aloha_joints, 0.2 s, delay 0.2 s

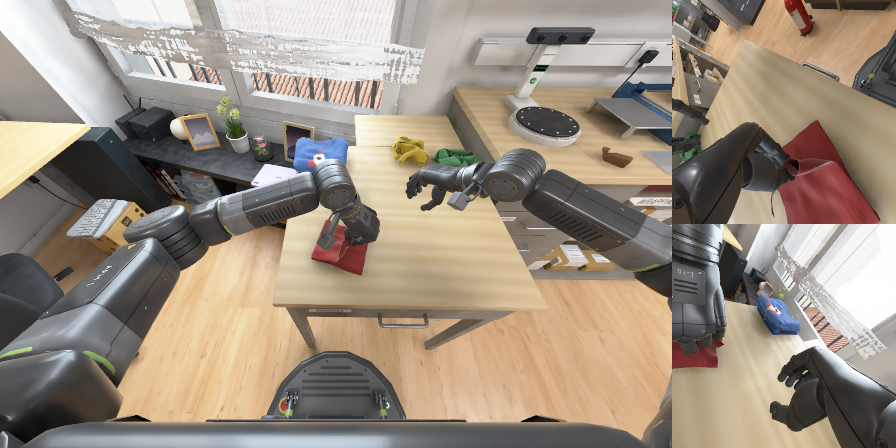R joints 63 62 -62 111 66 -49 14, 514 -215 892, 14 10 -98, 81 56 17, 30, tips 15 24 124, 21 69 125, 4 69 125, -13 70 122, -28 72 109. L joints 69 15 -75 96 66 -77 -30, 437 -45 822, 26 24 -94, 17 94 29, 0, tips 14 -37 126, 22 -49 125, 4 -50 126, -12 -47 122, -28 -49 109. Torso joints 251. Base. Head 0 49. Camera 108 -2 1331, 60 0 -80, 0 -100 0
[1.207, 0.265, -1.309, 1.676, 1.151, -1.339, -0.528, 0.00, 0.014, -0.037, 0.126, 0.022, -0.049, 0.125, 0.004, -0.050, 0.126, -0.012, -0.047, 0.122, -0.028, -0.049, 0.109, 1.098, 1.080, -1.083, 1.941, 1.154, -0.848, 0.245, 0.31, 0.015, 0.024, 0.124, 0.021, 0.069, 0.125, 0.004, 0.069, 0.125, -0.013, 0.070, 0.122, -0.028, 0.072, 0.109, 0.251, 0.000, 0.000, 0.000, 0.001, 0.850]

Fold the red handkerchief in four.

[1.205, 0.266, -1.309, 1.676, 1.149, -1.337, -0.529, 0.00, 0.016, -0.053, 0.121, 0.021, -0.042, 0.122, 0.004, -0.047, 0.124, -0.012, -0.047, 0.122, -0.028, -0.049, 0.109, 1.098, 1.080, -1.083, 1.941, 1.154, -0.848, 0.245, 0.31, 0.015, 0.024, 0.124, 0.021, 0.069, 0.125, 0.004, 0.068, 0.125, -0.013, 0.070, 0.122, -0.027, 0.072, 0.109, 0.251, 0.000, 0.000, 0.000, 0.002, 0.850]
